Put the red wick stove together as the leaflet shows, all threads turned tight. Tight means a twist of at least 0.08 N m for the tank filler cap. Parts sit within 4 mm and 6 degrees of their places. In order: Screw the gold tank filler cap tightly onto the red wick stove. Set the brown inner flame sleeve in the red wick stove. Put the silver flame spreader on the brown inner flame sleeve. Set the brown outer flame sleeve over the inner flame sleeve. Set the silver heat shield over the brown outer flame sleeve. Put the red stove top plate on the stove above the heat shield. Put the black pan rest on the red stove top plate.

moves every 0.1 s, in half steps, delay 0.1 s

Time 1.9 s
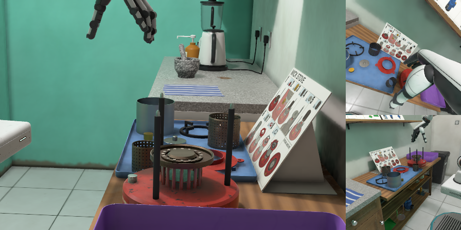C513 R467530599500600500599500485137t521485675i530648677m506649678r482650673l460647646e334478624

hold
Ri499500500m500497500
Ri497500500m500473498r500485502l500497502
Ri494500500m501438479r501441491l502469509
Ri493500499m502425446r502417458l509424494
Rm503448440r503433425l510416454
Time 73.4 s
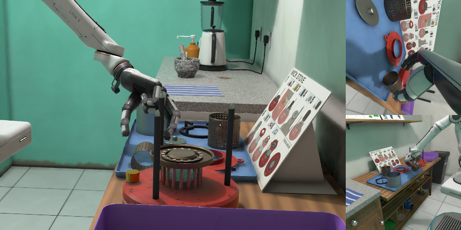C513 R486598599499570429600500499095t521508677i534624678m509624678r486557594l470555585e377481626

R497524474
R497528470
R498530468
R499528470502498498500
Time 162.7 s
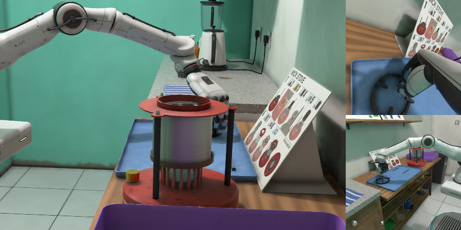C513 R539615677501600500572500431022t521536676i521597678m509561606r486557594l470555585e420523654

Rt500501499i500497499m500500499r500500499l500500499
Rt501510497i501490497m500500497r500500497l500500497
Rt502521494i503479493m500499495r500500496l500500496
Rt502527492i504474491m500500495r500500496l501501496
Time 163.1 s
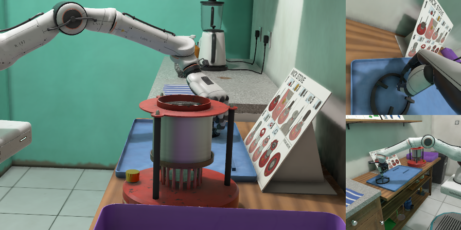C513 R539615677500600500572500431016t521540676i522592677m509562604r486557592l470556583e420523654

Rm500500495r500500496l501501496
Rt502528491i504473491m500500495r500500496l501501496
Rm500500496r500501496l500501497
Rm500500496r500501496l500501497
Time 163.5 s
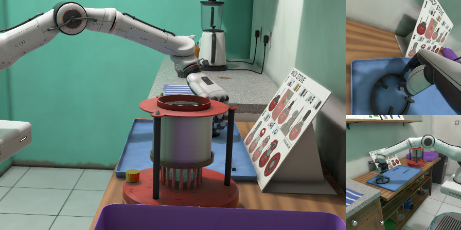C513 R539615677500600500572500431015t521541676i522591677m509561597r486557586l470557578e420523654

Rm500500496r500501496l500501497
R498494498t503527492m500500496r499501496l500501497
R498492498m500501496l500501497
R497478496r499502498l500501498
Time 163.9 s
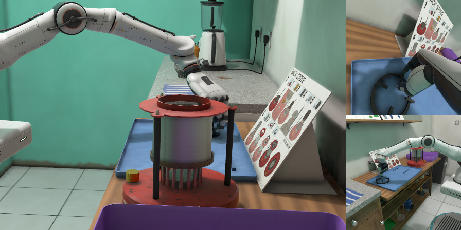C513 R538615677500600500572500431015t521541676i521591677m509562592r486558581l469558574e420523654

R499458492t503528491m500502498
R497440472
R492432445r500502499
R488430423
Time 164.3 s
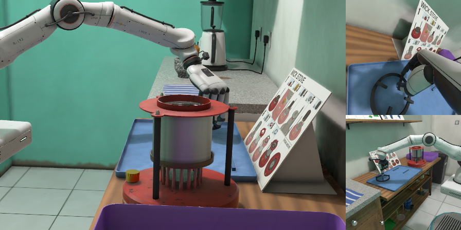C513 R538606673501600500572499431016t522540676i522591677m509564589r486560580l469559572e418520652

R489430417
R489430415
R489432415
R489432417
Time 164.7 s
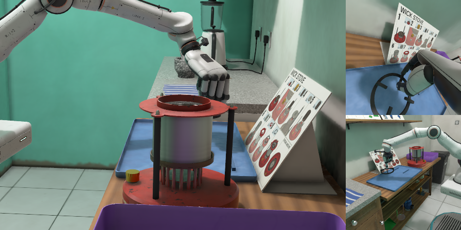C513 R536591655501600500572499431016t522540676i522591677m509564589r486561580l469559572e412507643

R489430417500502502500
R489428415
R489430415
R489434417
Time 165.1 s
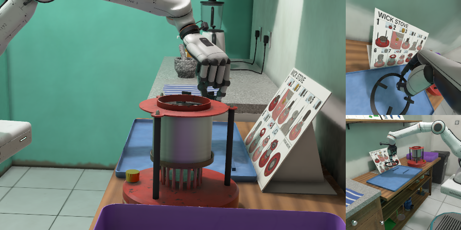C513 R534577637501600500572499430016t522540676i522591677m509564589r486561580l469559572e406499634

R489434417
R488434413
R490436410500502500500
R490440408
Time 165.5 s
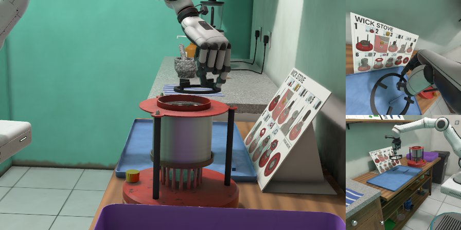C513 R532564618501600500571499430016t522540676i522591677m509564589r486561580l469559572e401494627

R487446407
R487450405
R489452402500502502500
R489458402
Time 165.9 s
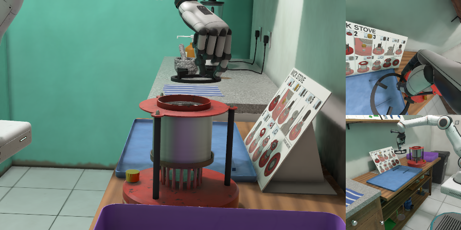C513 R529553598501600500571499430016t522540676i522591677m509564589r486561580l469559572e398491620

R486464401
R486466401
R488468399
R488476397
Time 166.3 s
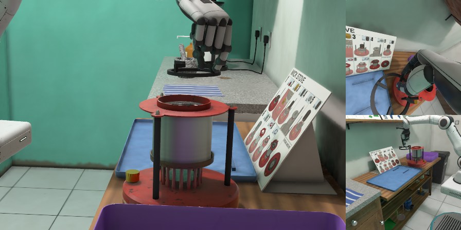C513 R527545576500600500571500429016t522540676i522591677m509564589r486561580l469559572e398491613

R488482397500502500500
R488484397
R487484395
R485486395
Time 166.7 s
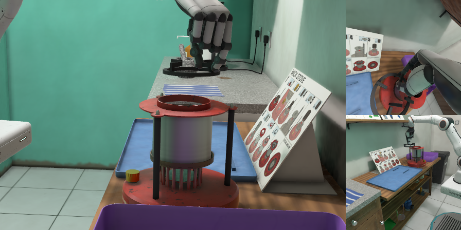C513 R524542553500600500570500429016t522540676i522591677m509564589r486561580l469559572e399494605

R486486397
R488488399
R488490401
R489504415
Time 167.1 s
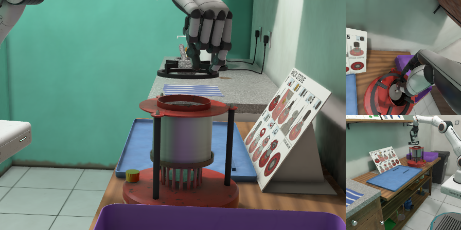C513 R521540531500600500570500429016t522540676i522591677m509564589r486561580l469559572e403500595

R490524435500502498500
R493538461
R495538485
R497528496
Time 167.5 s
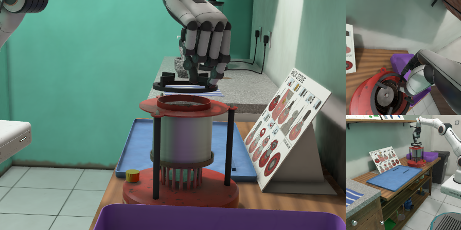C513 R520546518500600500570500428016t522540676i522591677m509564589r486561580l469559572e405505588

R498514502
R498502502
R496498503
hold
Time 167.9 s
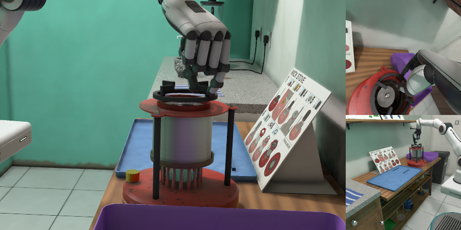C513 R520549517501600500570499428016t522540676i522591677m509564589r486561580l469559572e404504589

hold
hold
hold
Rt501529491
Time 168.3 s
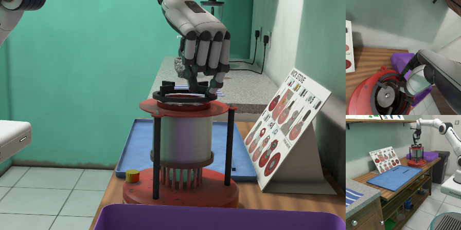C513 R520550517501600500569499428016t522540676i522591677m509564589r486561580l469559572e404503589

R498498502
R497498505
hold
hold
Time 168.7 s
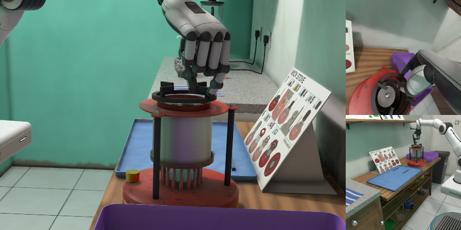C513 R520550518501600500569499428016t520540676i522591677m509564589r486561580l469559572e404503589

hold
hold
R498496502505502503500
R496496501507504505500
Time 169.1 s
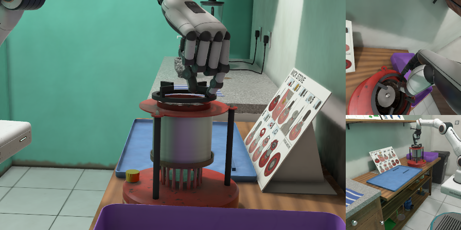C513 R520550518501600500569500428016t520540676i522591677m509564589r486561580l469559572e404503589

R496496501507504505500
R496496501505502503500
R496494503502502502500
R496496503502502502500t504529491i504474492
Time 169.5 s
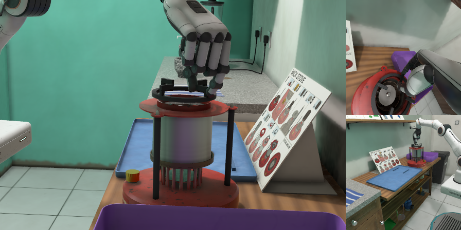C513 R520549518498600504568504426016t520540676i522591677m509564589r486561580l469559572e407507587

hold
hold
hold
hold
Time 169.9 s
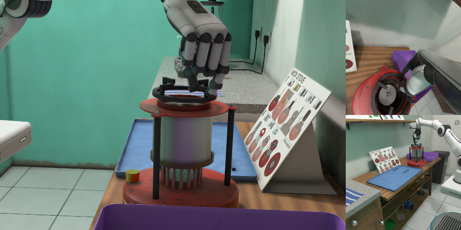C513 R520550518498600504567505426016t521540676i521591678m509564589r486561580l469559572e407508587

R496496501t503527492i504475492
hold
hold
hold
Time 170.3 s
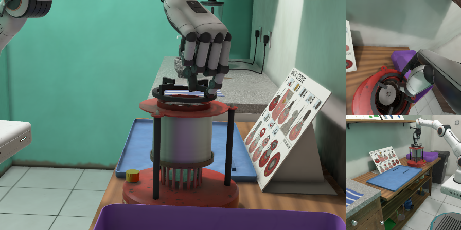C513 R520549518498600504567505426016t521540676i521591678m509564589r486561580l469559572e407508587

R496498503500498500500
R498500502500496500500t503526492i504476492
R498504502
R496508501502498502500
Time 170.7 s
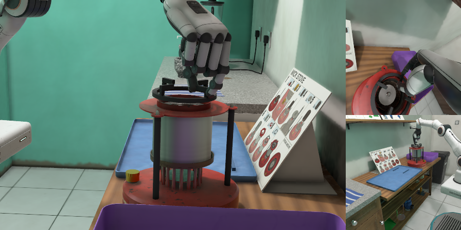C513 R520550518498600504568504427016t521540676i521591678m509564589r486561580l469559572e407507587

R496508503
R496506501
R496506503500500500500
R496508503
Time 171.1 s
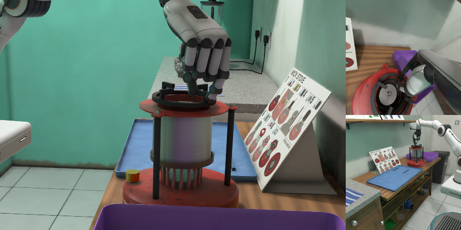C513 R520552518497600505569505428016t522540676i521591678m509564589r486561580l469559572e407507587

R498508502
R498508502
R496508503
R496508501
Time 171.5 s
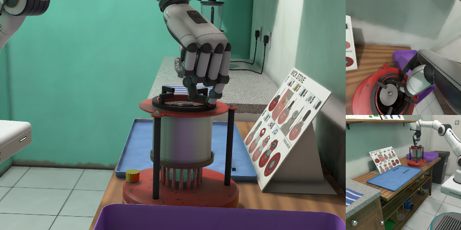C513 R520555518498600505569505427016t522540676i521591678m509564589r486561580l469559572e406506587

R498496500t502528491i504476492
hold
hold
hold
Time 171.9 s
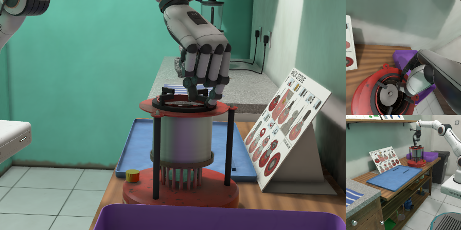C513 R520555518498600505569505427016t522540676i521591677m509564589r486561580l469559572e406506587

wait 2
R496496503t502525492i504478493
R496496503500500500500t501511497i502490497
Rt500499500i499500500
Rt500499500i499501500
Rt500499500i500501500
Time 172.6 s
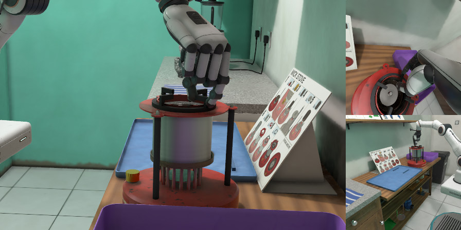C513 R520555518498600504569505428018t521539676i522592677m509564589r486561580l469559572e406506587

R496494501t500499500i500502500
R496476501t500497500i500503500
R496456501t500491500i500510500m500498507r500497504l501498505
R491438506t500486500i500515500m500499508r500495506l500498504
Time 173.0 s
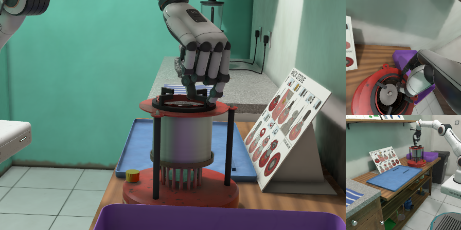C513 R520553518498600504569505428022t521537676i521595678m509564589r486561580l469559572e406506587

R482430511t500484500i500517500m500500508r500498508l501498508
R465432520t500487500i500513500m499500509r500499505l501499506
R452446527r500500503l500500504
R448458530m500499505r500500503l500500502
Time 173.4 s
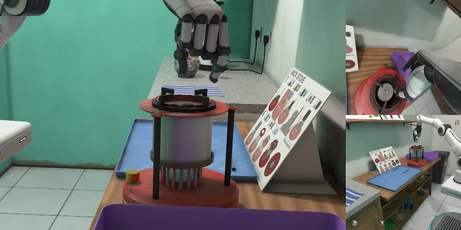C513 R516539520498600504569505427048t521519677i521614678m509562600r486557588l470556580e405505588

R454464525m500500502r500500503l500500502
R461472521r500500503
R468478516m500500501r500500503l501499502
R481488509
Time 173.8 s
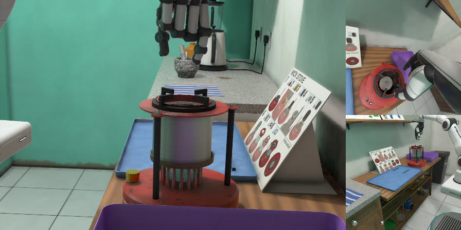C513 R506531525498600504569504427052t521516676i521617678m509562605r486557592l469556583e395494594

hold
hold
R498498502
R496496503
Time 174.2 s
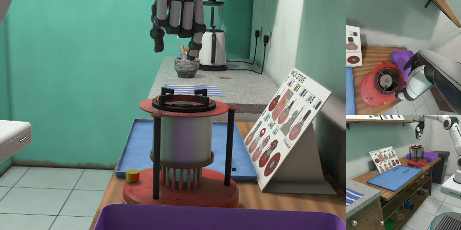C513 R504530527498600504569505427052t521516676i521617678m509562606r486557594l470555585e393493595

hold
hold
hold
hold
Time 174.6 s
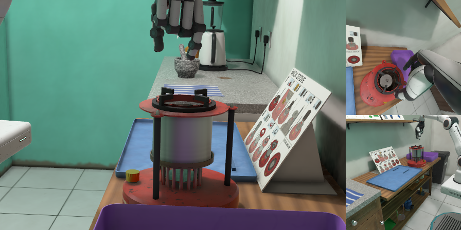C513 R504530527498600504569505427052t521516676i521617678m509562606r486557594l470555585e393493595

hold
hold
hold
hold
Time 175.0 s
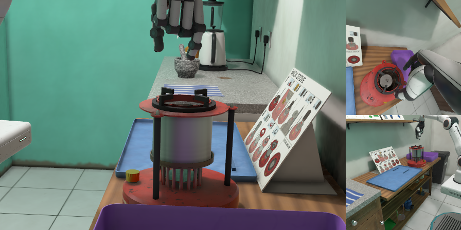C513 R504530527498600505569505427052t521516676i521617678m509562606r486557594l470555585e393493595

hold
hold
hold
hold
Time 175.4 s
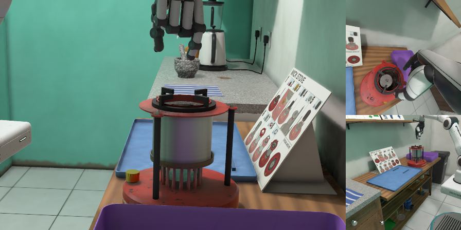C513 R504530527498600505569505427052t521516676i521617678m509562606r486557594l470555585e393493595

done
